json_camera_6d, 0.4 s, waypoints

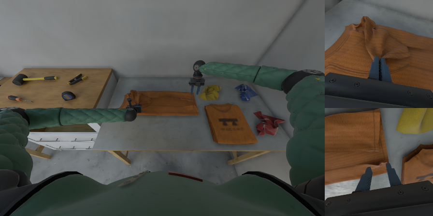R 267 -124 896, 0 84 55, 100 0 0, 36. L -211 -24 903, 0 -33 94, 100 0 0, 4. Base. Head 0 53. Camera 1553, 0 -60 -80
{"right": {"position": [0.267, -0.124, 0.896], "rotation": [0.002, -0.546, 0.838, 1.000, 0.004, 0.000], "gripper": 0.036}, "left": {"position": [-0.211, -0.024, 0.903], "rotation": [-0.001, -0.944, -0.329, 1.000, -0.001, 0.000], "gripper": 0.004}, "base": [0.000, 0.000, 0.000], "head": [0.000, 0.919]}

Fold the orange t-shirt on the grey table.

{"right": {"position": [0.267, -0.124, 0.896], "rotation": [0.002, -0.546, 0.838, 1.000, 0.005, 0.001], "gripper": 0.036}, "left": {"position": [-0.210, -0.063, 0.885], "rotation": [0.000, -0.969, -0.246, 1.000, 0.001, -0.002], "gripper": 0.005}, "base": [0.000, 0.000, 0.000], "head": [-0.001, 0.919]}
